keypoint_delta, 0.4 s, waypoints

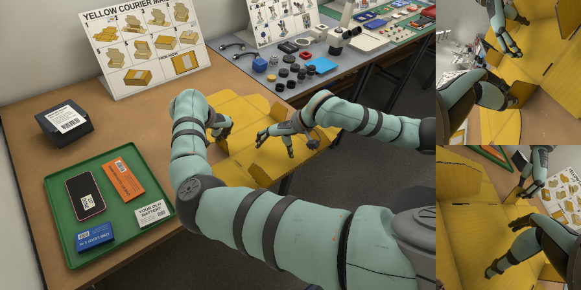R 166 616 574, 0 100 0, -91 0 42, 81, tips 13 -11 103, 18 90 104, 3 89 105. L 7 595 603, -8 98 19, -85 3 -53, 0, tips 14 -34 104, 18 -43 105, 3 -42 104. Base. Camera 647, 0 72 69, 100 0 0

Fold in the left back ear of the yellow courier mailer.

R500500500496501502504501498t500500500i500500500m500499500 L492500503497501487496502488t505463475i498521487m502514491 B500500500
